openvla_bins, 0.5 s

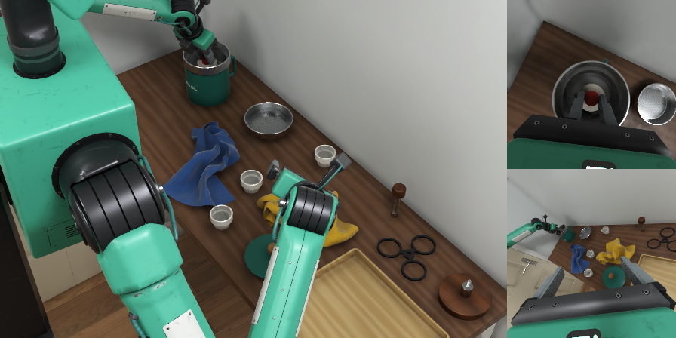R 91 25 1434, 0 -22 98, 87 49 10, 110. L -131 -309 2086, 24 44 86, 77 45 -45, 27. Base. Camera 1386, -1 -71 -71

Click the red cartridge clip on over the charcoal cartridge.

128 128 128 128 128 128 255 128 127 127 128 128 128 40 128 128 128
